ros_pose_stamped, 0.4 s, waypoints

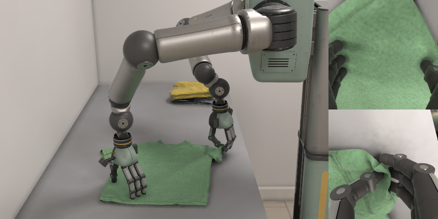R 208 -158 34, -6 2 -100, -94 33 7, 2, tips 0 -7 142, 23 5 144, 0 13 147, -23 7 145. L 522 135 19, 0 0 -100, 75 -66 0, 113, tips 0 67 145, 23 -65 147, 0 -64 147, -23 -65 147. Base. Camera 196 1463 763, 13 -93 -33, -99 -13 -3
right_pose: {position: {x: 0.2077, y: -0.1584, z: 0.0341}, orientation: {x: 0.577, y: -0.816, z: -0.026, w: 0.020}}
right_gripper: {position: 0.0023}
right_thumb: {thumb_x: 0.0000, thumb_y: -0.0073, thumb_z: 0.1422}
right_index: {index_x: 0.0230, index_y: 0.0045, index_z: 0.1445}
right_middle: {middle_x: 0.0000, middle_y: 0.0127, middle_z: 0.1468}
right_ring: {ring_x: -0.0230, ring_y: 0.0071, ring_z: 0.1447}
left_pose: {position: {x: 0.5224, y: 0.1349, z: 0.0187}, orientation: {x: 0.910, y: 0.414, z: -0.002, w: 0.001}}
left_gripper: {position: 0.1133}
left_thumb: {thumb_x: 0.0000, thumb_y: 0.0666, thumb_z: 0.1453}
left_index: {index_x: 0.0230, index_y: -0.0646, index_z: 0.1466}
left_middle: {middle_x: 0.0000, middle_y: -0.0644, middle_z: 0.1467}
left_ring: {ring_x: -0.0230, ring_y: -0.0649, ring_z: 0.1469}
base: {forward: 0.0000, left: 0.0000, turn_left: 0.000}

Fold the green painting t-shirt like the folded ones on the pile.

right_pose: {position: {x: 0.2014, y: -0.1603, z: 0.0354}, orientation: {x: 0.574, y: -0.818, z: -0.031, w: 0.024}}
right_gripper: {position: 0.0000}
right_thumb: {thumb_x: 0.0000, thumb_y: -0.0014, thumb_z: 0.1391}
right_index: {index_x: 0.0230, index_y: 0.0027, index_z: 0.1435}
right_middle: {middle_x: 0.0000, middle_y: 0.0038, middle_z: 0.1436}
right_ring: {ring_x: -0.0230, ring_y: 0.0059, ring_z: 0.1445}
left_pose: {position: {x: 0.5155, y: 0.1373, z: 0.0440}, orientation: {x: 0.894, y: 0.449, z: -0.003, w: 0.001}}
left_gripper: {position: 0.0891}
left_thumb: {thumb_x: 0.0000, thumb_y: 0.0501, thumb_z: 0.1466}
left_index: {index_x: 0.0230, index_y: -0.0560, index_z: 0.1478}
left_middle: {middle_x: 0.0000, middle_y: -0.0557, middle_z: 0.1479}
left_ring: {ring_x: -0.0230, ring_y: -0.0573, ring_z: 0.1479}
base: {forward: -0.0002, left: 0.0000, turn_left: 0.000}
